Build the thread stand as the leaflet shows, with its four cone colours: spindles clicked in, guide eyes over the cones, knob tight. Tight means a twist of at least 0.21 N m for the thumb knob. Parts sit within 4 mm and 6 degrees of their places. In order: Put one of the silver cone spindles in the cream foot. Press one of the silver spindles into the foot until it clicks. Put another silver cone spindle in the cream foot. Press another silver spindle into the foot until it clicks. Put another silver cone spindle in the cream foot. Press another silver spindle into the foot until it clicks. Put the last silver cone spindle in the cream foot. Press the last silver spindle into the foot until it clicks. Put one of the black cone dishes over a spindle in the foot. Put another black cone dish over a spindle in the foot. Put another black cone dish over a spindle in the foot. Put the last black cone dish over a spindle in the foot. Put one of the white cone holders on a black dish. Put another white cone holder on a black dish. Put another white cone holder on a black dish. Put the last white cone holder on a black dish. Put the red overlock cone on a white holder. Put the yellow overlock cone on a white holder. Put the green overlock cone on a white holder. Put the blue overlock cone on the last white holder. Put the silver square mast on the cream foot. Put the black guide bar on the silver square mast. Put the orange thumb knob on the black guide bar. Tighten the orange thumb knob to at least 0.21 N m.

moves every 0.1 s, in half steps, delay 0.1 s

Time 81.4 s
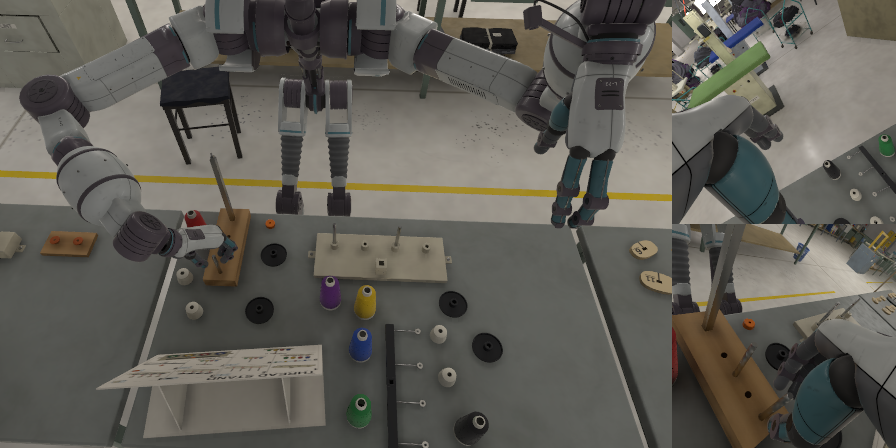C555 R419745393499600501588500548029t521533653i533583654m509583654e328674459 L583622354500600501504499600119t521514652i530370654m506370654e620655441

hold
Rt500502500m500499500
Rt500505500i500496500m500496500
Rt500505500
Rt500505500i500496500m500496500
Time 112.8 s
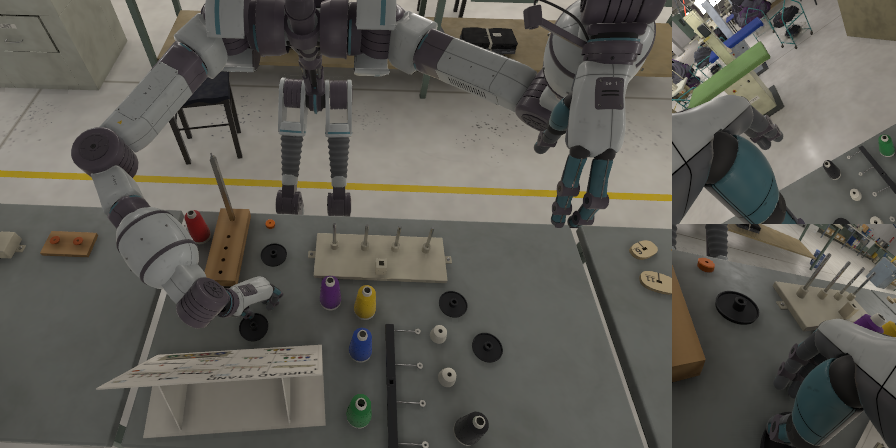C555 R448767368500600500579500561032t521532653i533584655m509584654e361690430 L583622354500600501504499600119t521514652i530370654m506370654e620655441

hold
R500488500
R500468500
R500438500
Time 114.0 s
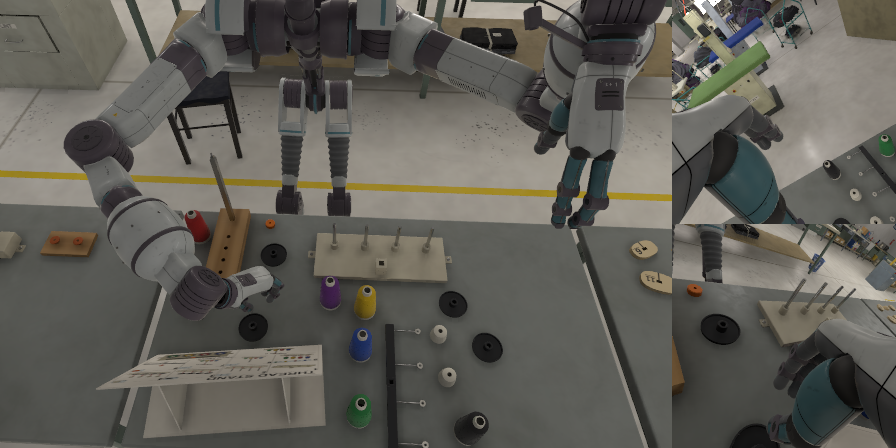C555 R451749365500600500579500561032t521532653i533584655m509584654e362682428 L583622354500600501504499600119t521514652i530370654m506370654e620655441

R500500500
R498502487500496500500
R494500465501486498500
R491500447501478498500
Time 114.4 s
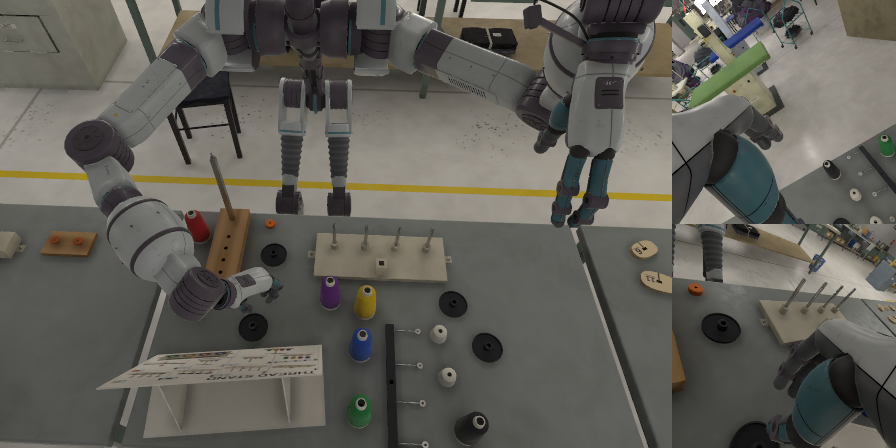C555 R450749362501600500577500564032t521532653i533584655m509584654e365682426 L583622355500600501504499600119t521514652i530370654m506370654e620655441

R490500443500476500500e564494463
R493500456499480502500e551488472
R496498478
hold
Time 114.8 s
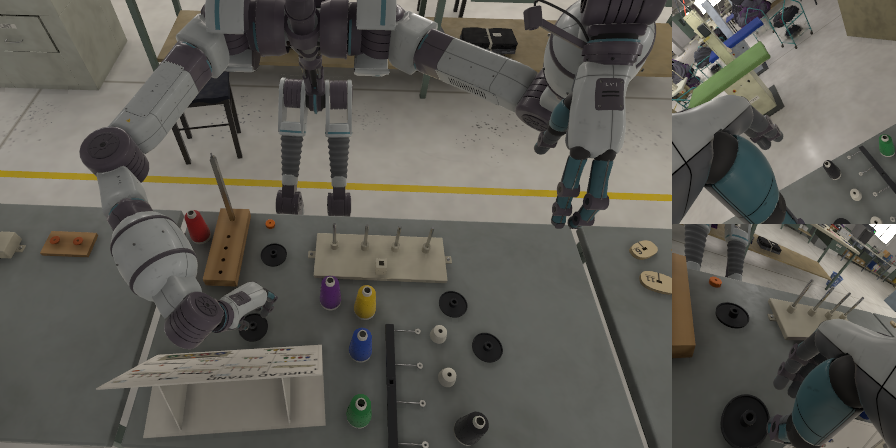C555 R449749353501600501568499573032t521532653i533584655m509584654e374681421 L583622354500600501504499600119t521514652i530370654m506370654e620655441

hold
hold
R494526505
R488550511
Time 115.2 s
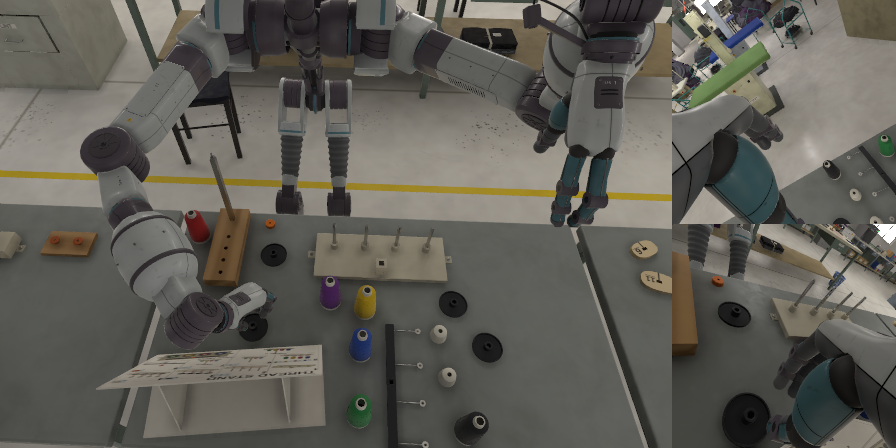C555 R448750354500600500568500573032t521532653i533584655m509584654e374682421 L583622355500600501504499600119t521514652i530370654m506370654e620655441

R483564514
R482556511498500501500e491522508
R489552509e496516507
R496542505e501512502
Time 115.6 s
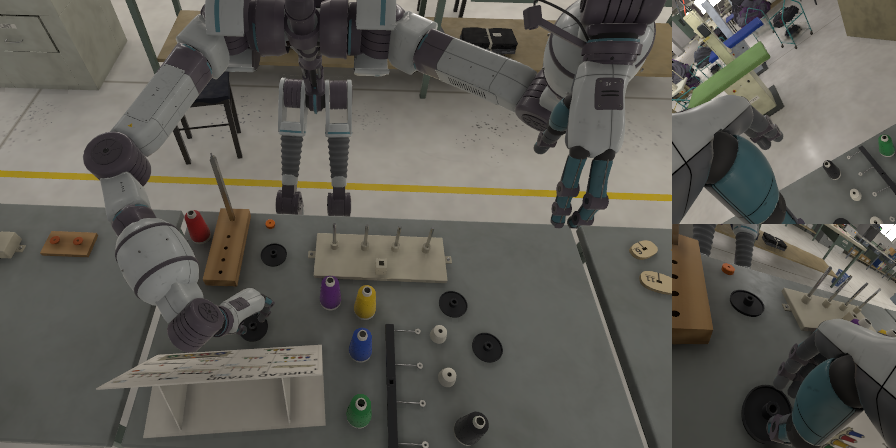C555 R445762356499600500568501573032t521532653i533584655m509584654e372687423 L583622354500600501504499600119t521514652i530370654m506370654e620655441

R502532501
R502522501
R500512500
hold
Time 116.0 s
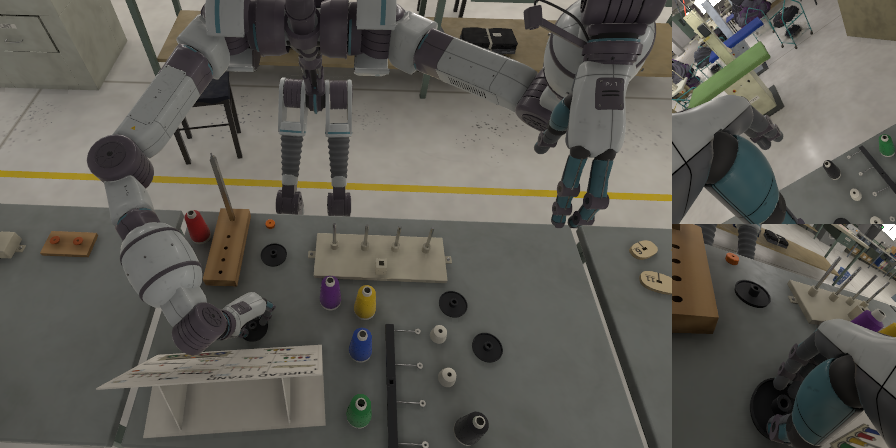C555 R445767356499600499568501573032t521532653i533584655m509584654e373689423 L583622354500600501504499600119t521514652i530370654m506370654e620655441

hold
hold
R498502499t500503500i500497500m500498500
Rt500506500i500494500m500495500
R498500499
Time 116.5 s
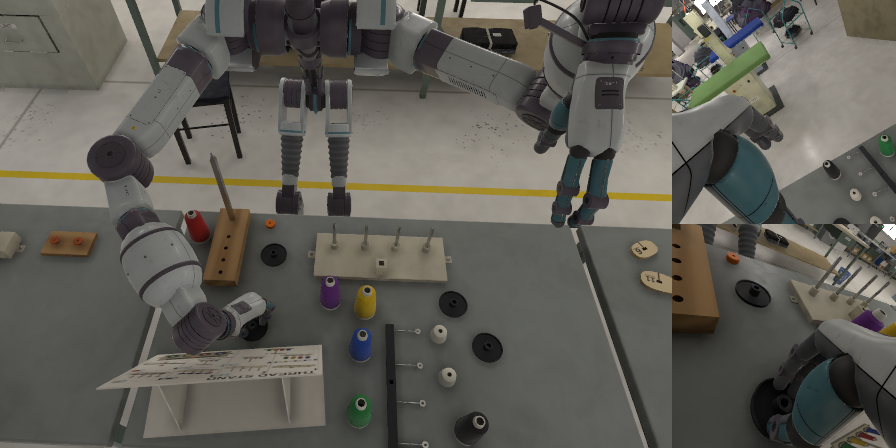C555 R445767356499600499568501573028t521533654i533581655m509582654e373689423 L583622354500600501504499600119t521514652i530370654m506370654e620655441

Rt500506500i500493500m500495500
Rt500505500i500494500m500495500
Rt500505500i500494500m500495500
Rt500506500i500493500m500499500
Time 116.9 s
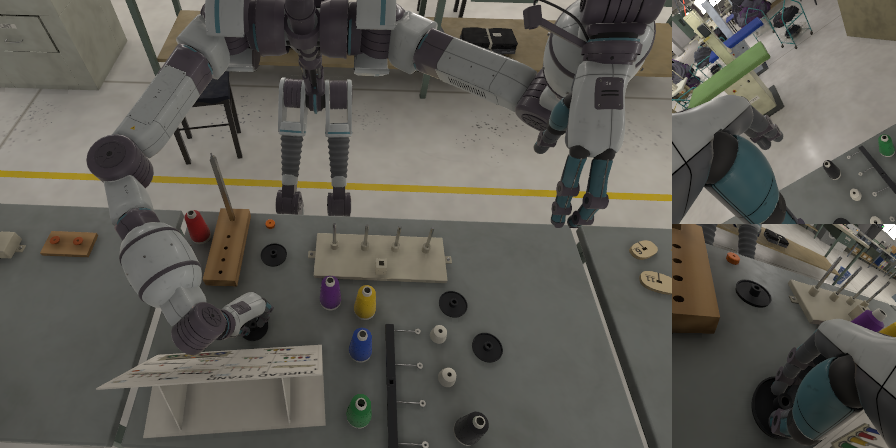C555 R445767356499600499568501573015t521540654i533574655m509576655e373689423 L583622354500600501504499600119t521514652i530370654m506370654e620655441

Rt500506500i500498500m500501500
Rt501504499i500497499m500498499
Rt501507498i499496498m500496499
Rt502509496i499494497m499494498
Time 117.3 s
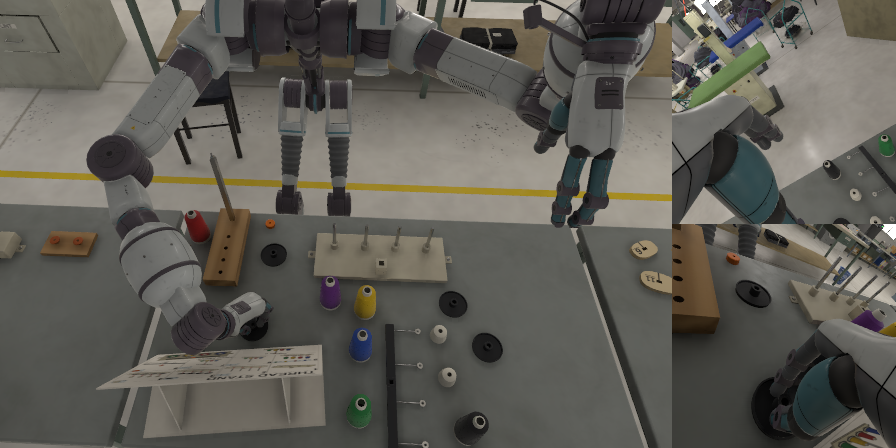C555 R445767356499600499568501573012t521542654i534572655m509576655e373689423 L583622354500600501504499600119t521514652i530370654m506370654e620655441

hold
Rt501511497i499493498m499494498
hold
hold
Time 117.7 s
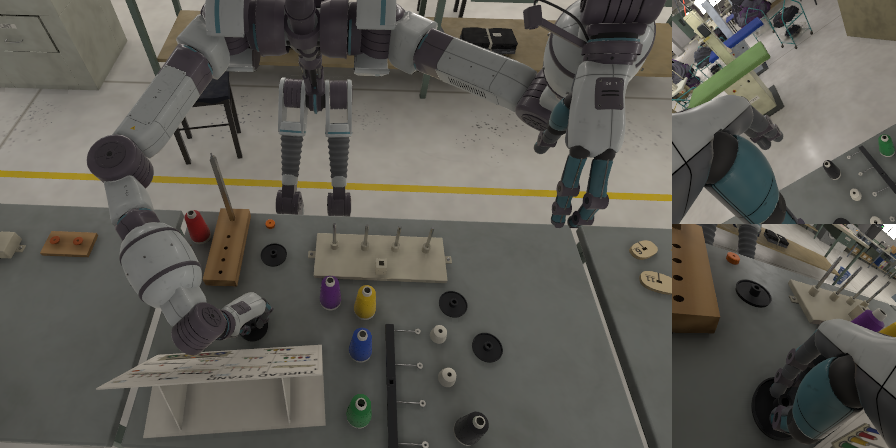C555 R445767356499600499568501573011t521542653i534571655m508575654e373689423 L583622354500600501504499600119t521514652i530370654m506370654e620655441

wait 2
R503478503
R509454513
R523436534
R537434557e467470511
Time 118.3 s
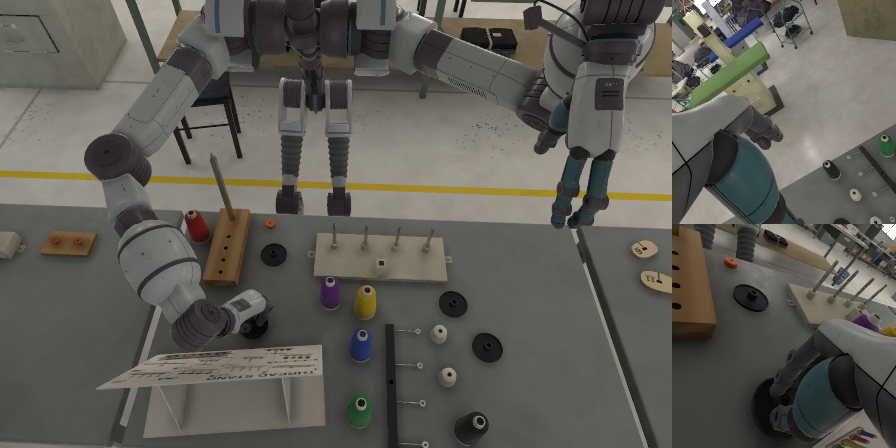C555 R446761358499600499568501573011t521542653i534571655m508575654e370686424 L583622354500600501504499600119t521514652i530370654m506370654e620655441

R545432572e465468512
R547434577e469472512
R553442579e479480508
R560442577e489482503
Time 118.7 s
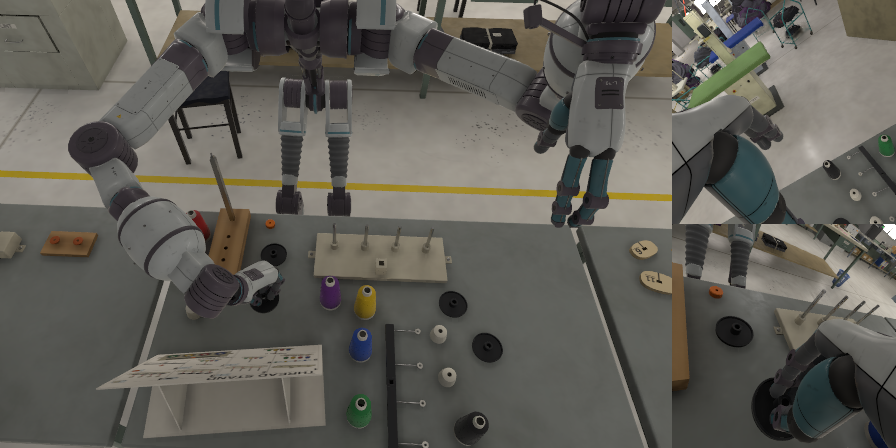C555 R456747373499600498568502573011t521542653i534571655m508575654e363680427 L583622355500600501504499600119t521514652i530370654m506370654e620655441

R564448576e499484498
R572452572502502499500e506486494
R579456568502508499500e514486490
R584460566502516499500e516486488
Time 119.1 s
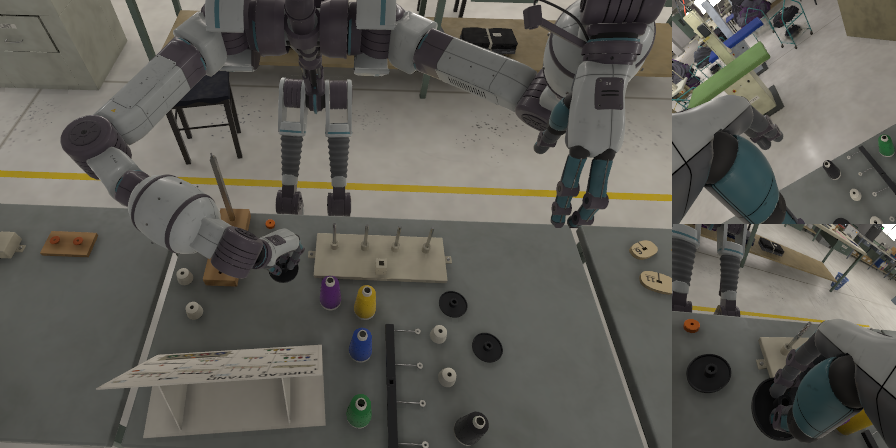C555 R470737388499600499569502573011t521542653i534571655m508575654e364676426 L583622354500600501504499600119t521514652i530370654m506370654e620655441

R588464560502522499500e519488487
R591468559501522496500e526490485
R595470558501522496500e533488481
R596472555501522498500e541484477
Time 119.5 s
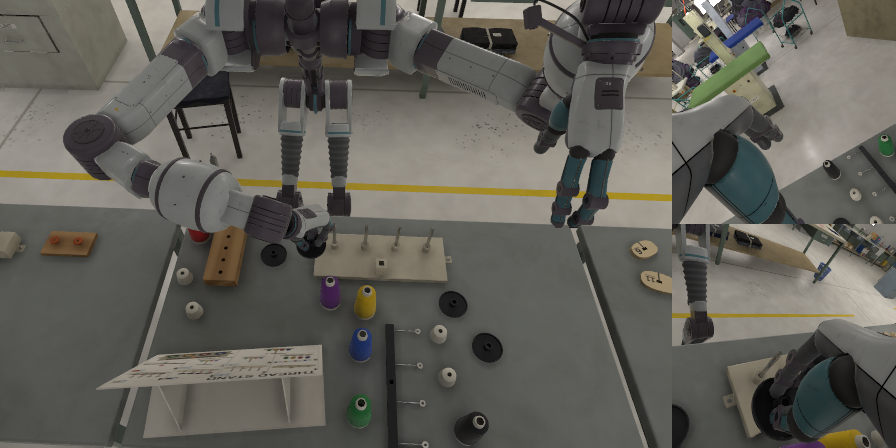C555 R488729401499600499579501562011t521542653i534571655m508574654e370673422 L583622354500600501504499600119t521514652i530370654m506370654e620655441

R598478555501522498500e547486475
R599484551501520498500e556486473
R598500549501516496500e563494473
R593516543501510496500e566504474
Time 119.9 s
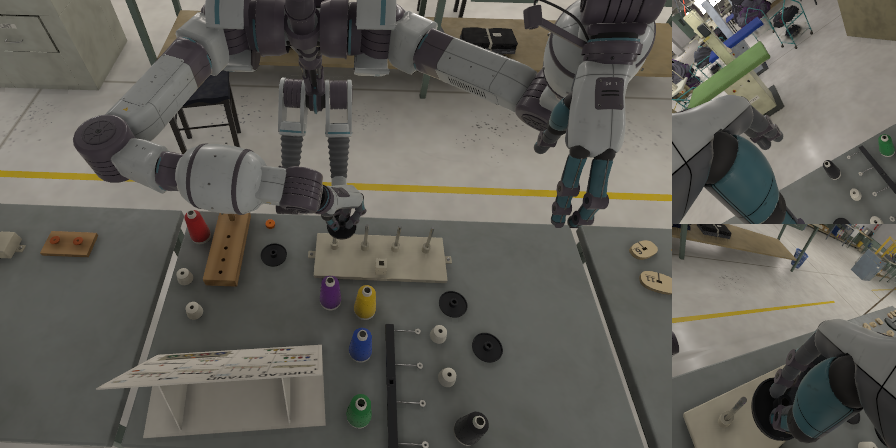C555 R508725412499600500587501550011t521542653i534571655m508574654e381670416 L583622354500600501504499600119t521514652i530370654m506370654e620655441

R569532527501506498500e551514482
R543540515e536520490
R519530506
hold
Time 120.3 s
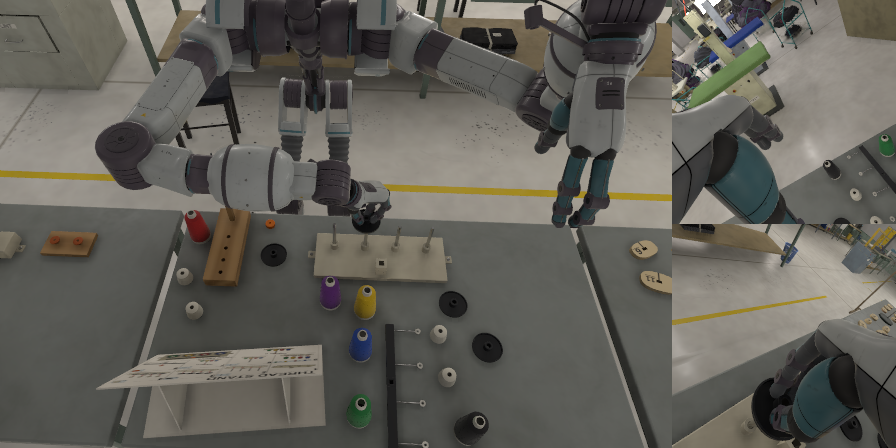C555 R521732417499600501589501546011t521542653i534571655m508574654e390672413 L583622354500600501504499600119t521514652i530370654m506370654e620655441

hold
hold
hold
R500504500
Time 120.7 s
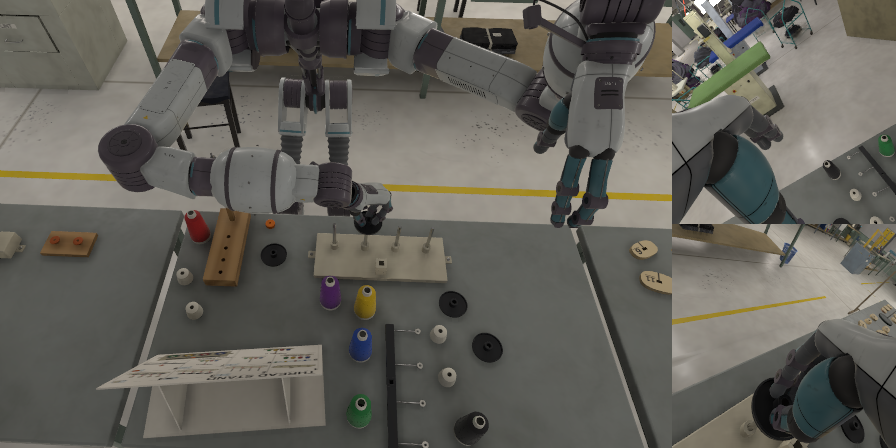C555 R521732417500600500589500546011t521542653i534571655m508574654e390673414 L583622354500600501504499600119t521514652i530370654m506370654e620655441

R498506499
R496506499
R496506499
R498508499
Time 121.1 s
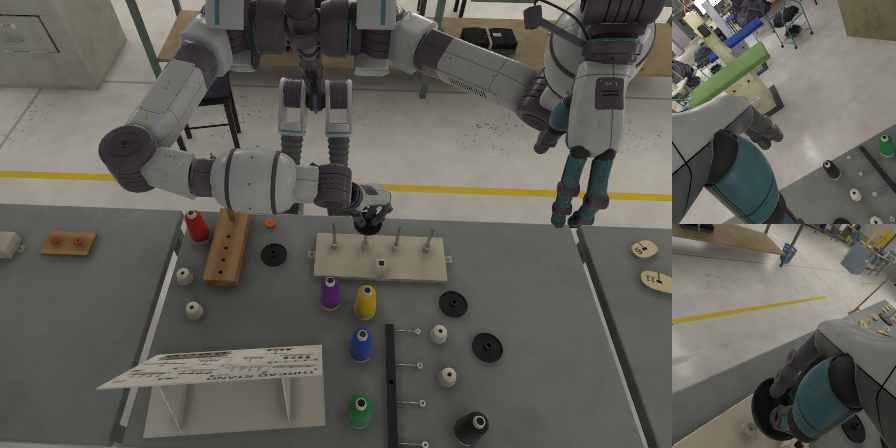C555 R521733417500600500589500546011t521542653i534571655m508574654e389674414 L583622354500600501504499600119t521514652i530370654m506370654e620655441

R500510500
R500510500
R500512500
R500512500
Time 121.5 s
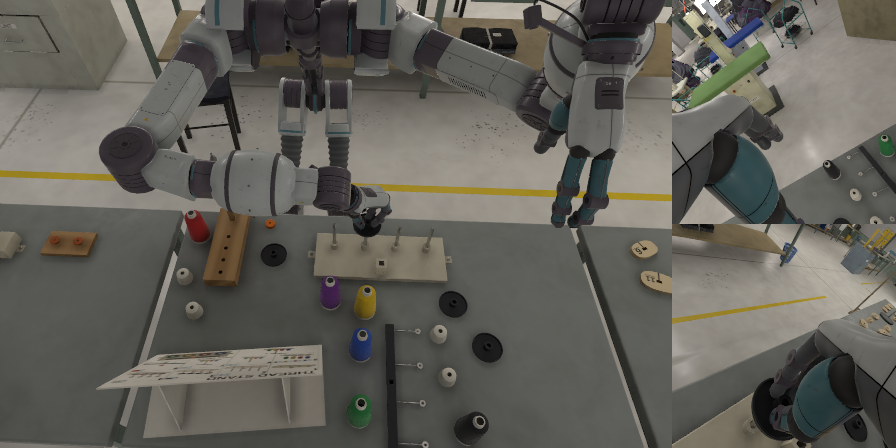C555 R521735417500600500589500546011t521542653i534571655m508575654e389675414 L583622354500600501504499600119t521514652i530370654m506370654e620655441

R500510500
hold
R500502500
hold
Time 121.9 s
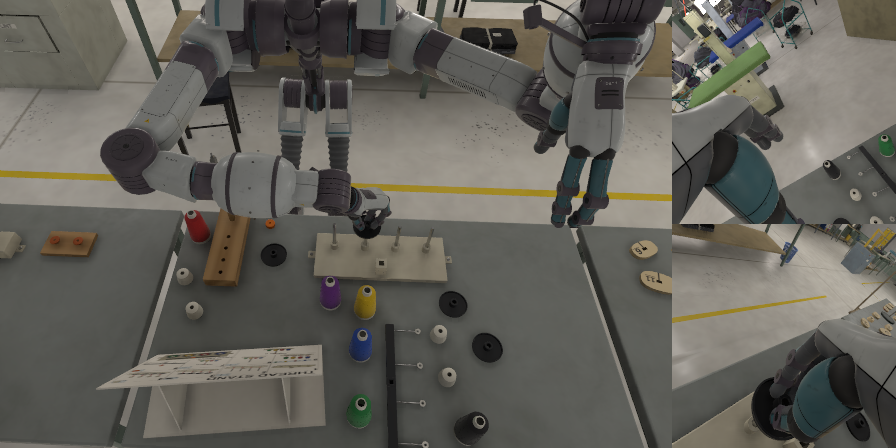C555 R521737417500600500589500546011t521542653i534571655m508575654e389676414 L583622354500600501504499600119t521514652i530370654m506370654e620655441

hold
R500514500
R500532500t500510497m501496499
R500552500e501524502
R500564500e503528503
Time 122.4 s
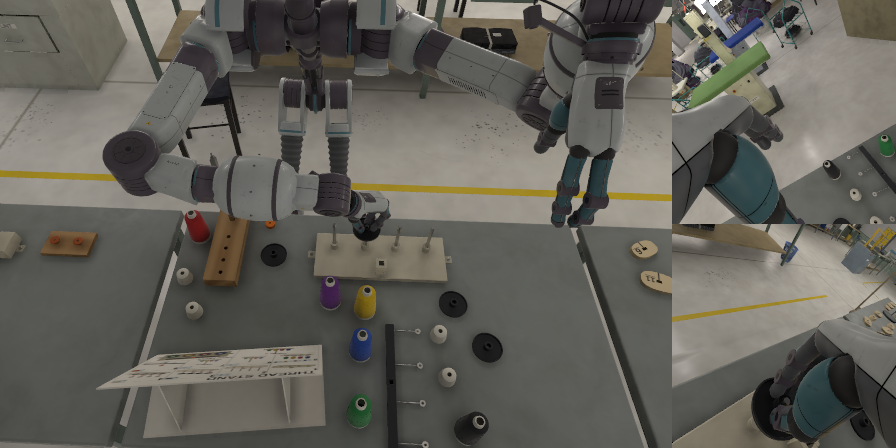C555 R521743417500600500589500546011t521542653i534571655m509575655e390679414 L583622354500600501504499600119t521514652i530370654m506370654e620655441

R500572500e505536506
R500568500e504538507
R500550500e503526505
R500528500
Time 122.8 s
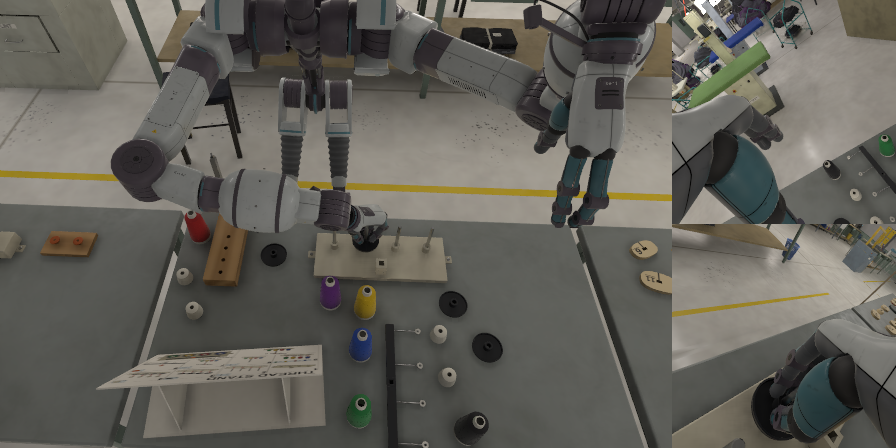C555 R521756417500600501589500546011t521542653i534571655m510575655e391686415 L583622354500600501504499600119t521514652i530370654m506370654e620655441

R500510500
R500502500
hold
hold
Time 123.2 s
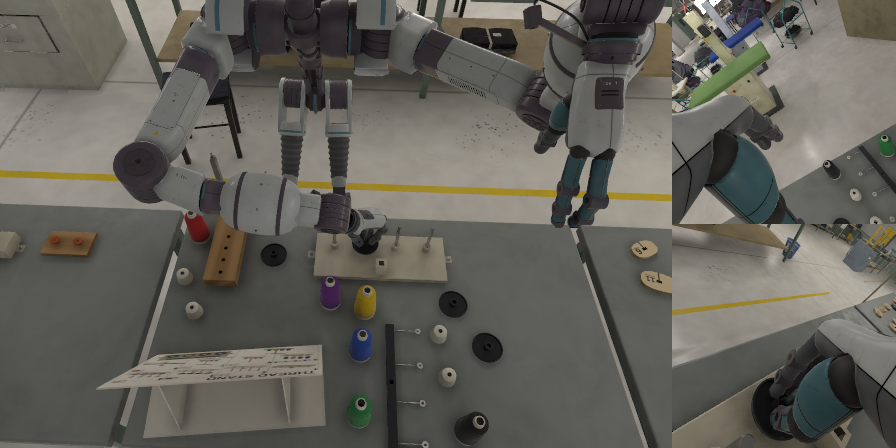C555 R521758417500600500589500546011t521542653i534571655m510575655e391687416 L583622354500600501504499600119t521514652i530370654m506370654e620655441

Rt500505499i499497499m500497499
Rt499500500i500499500m500499500
Rt500499500i500501500m500501500
Ri500501500
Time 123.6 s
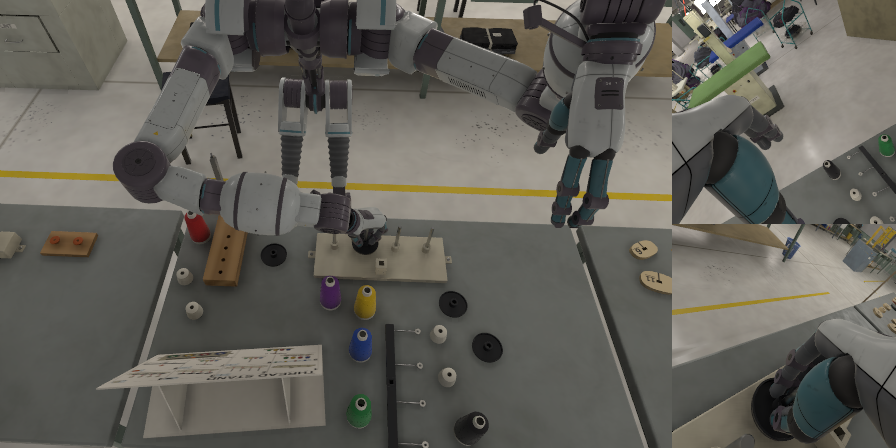C555 R521758417500600500589500546013t520540654i534571655m510576655e391687416 L583622354500600501504499600119t521514652i530370654m506370654e620655441

Rt500500499i500501500m500502500
Rt500499500i500502500
Rt500495500i500506500m500505500
Rt501491500i499511499m500509499
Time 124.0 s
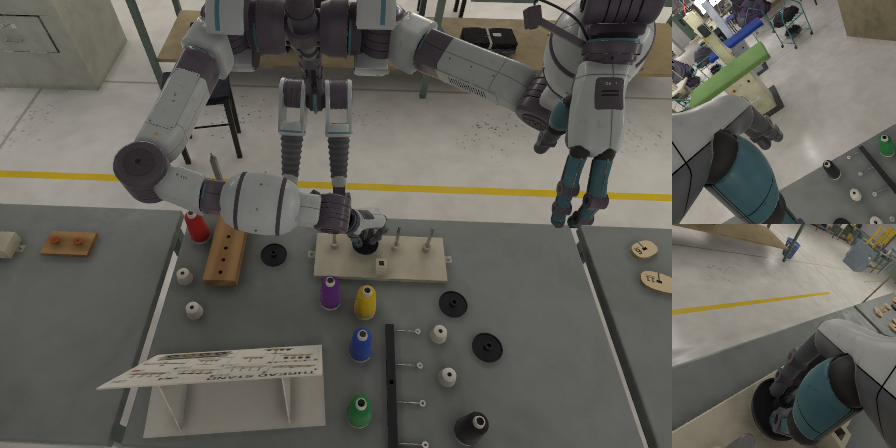C555 R521758417500600500589500546018t520538653i534574655m510578655e391687416 L583622354500600501504499600119t521514652i530370654m506370654e620655441

Ri500511500m499509500
Rt501496500i500507500m499504500
Rt500499500
Rm500499500
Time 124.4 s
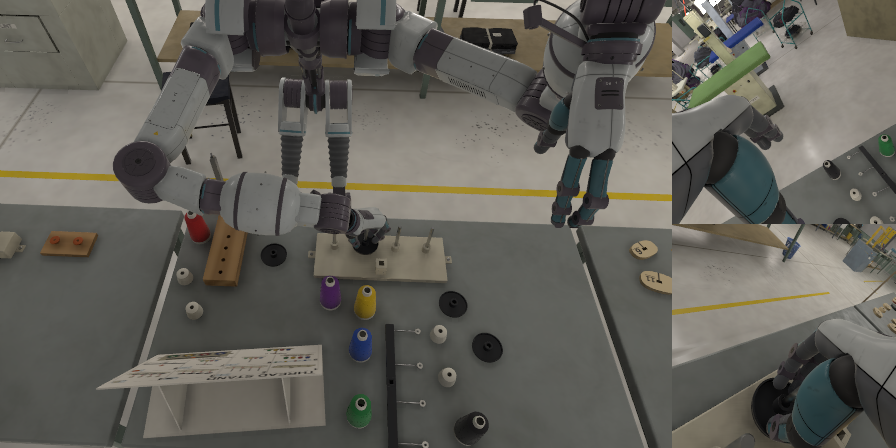C555 R521758417500600500589500546033t521531653i534585655m509585655e391687416 L583622354500600501504499600119t521514652i530370654m506370654e620655441

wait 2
R500488500
R500470500
R500444500
R500424500e494456494
R500408500e494444492
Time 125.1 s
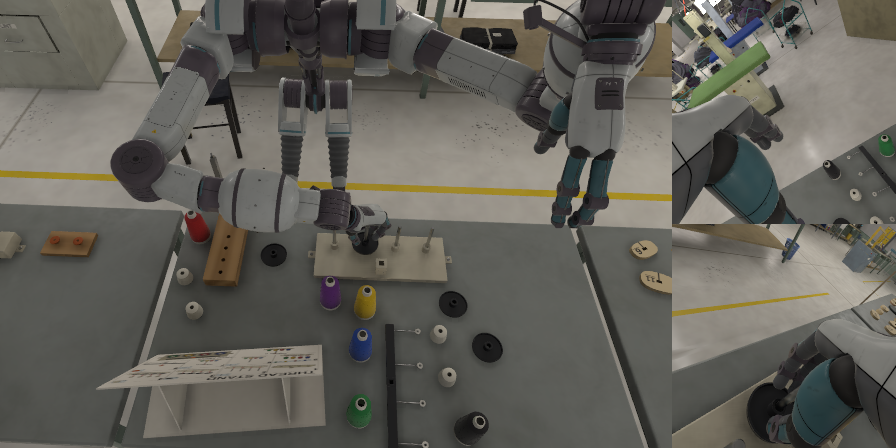C555 R521750417500600500589500546034t521531653i534585655m509585655e390681415 L583622354500600501504499600119t521514652i530370654m506370654e620655441

R494402498e494446494
R468416496500496500500e467458505
R436434491500494500500e440470517
R406462486502494501500e422484528
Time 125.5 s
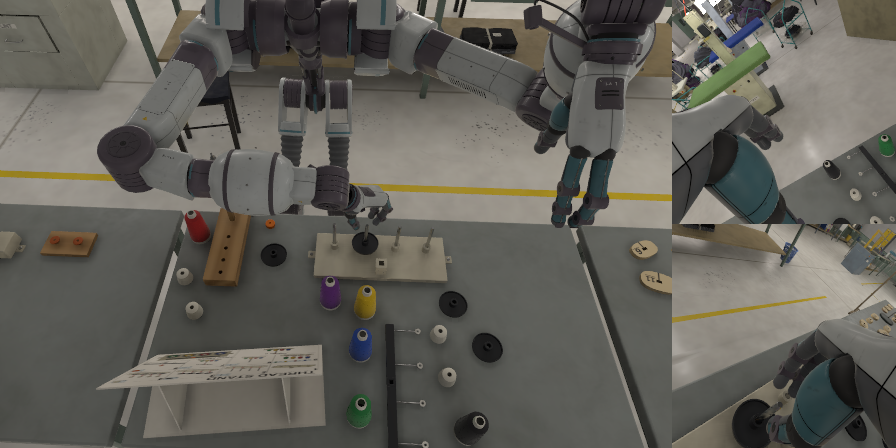C555 R517731416500600499588500548034t521531653i534585655m509585655e383672416 L583622354500600501504499600119t521514652i530370654m506370654e620655441

R394484484502492501500e411496538
R390502483502492501500e414506543
R391512486502492501500e414508547
R391522486502492501500e420512549
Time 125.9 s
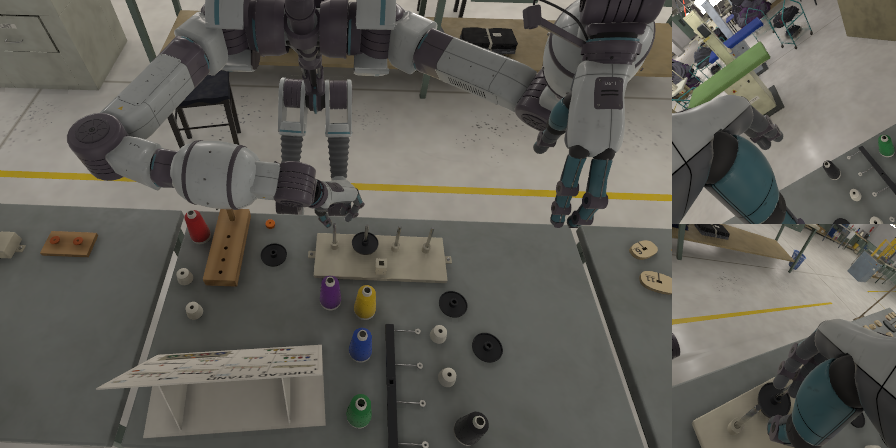C555 R495728414501600500585499552034t521531653i534585655m509585655e365672425 L583622354500600501504499600119t521514652i530370654m506370654e620655441

R394532484501492502500e424514550
R396542485501492502500e432518550
R400550486499494502500e439520550
R407556488499494502500e445522548
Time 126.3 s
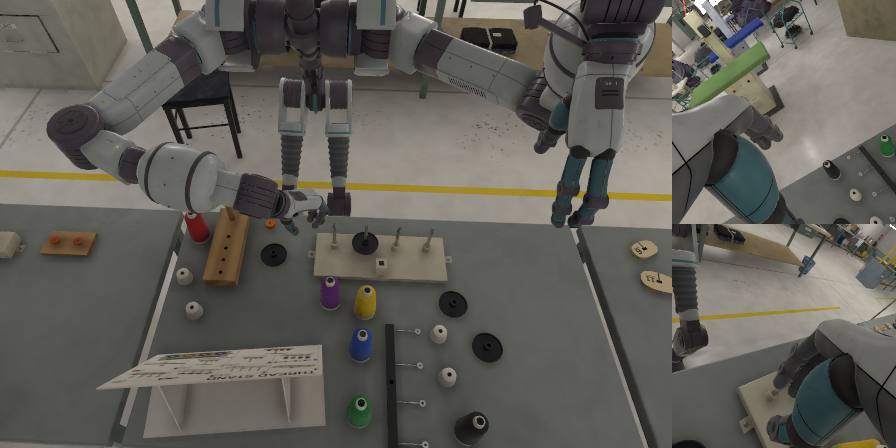C555 R474734411501600500582499557034t521531653i534585655m509585655e350676436 L583622354500600501504499600119t521514652i530370654m506370654e620655441

R417560489501492502500e456522541
R438556491e472518529
R458550493499496502500e483516520
R480530498
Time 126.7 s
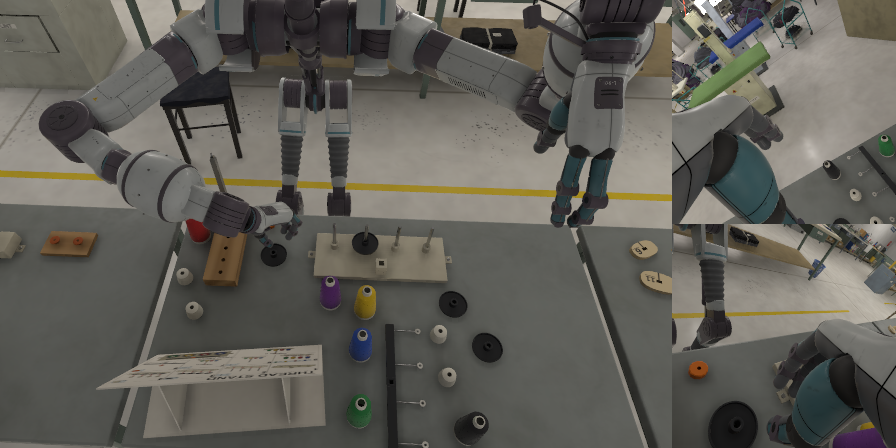C555 R458746409501600500580499560034t521531653i534585655m509585655e343680443 L583622354500600501504499600119t521514652i530370654m506370654e620655441

hold
hold
hold
R496524507
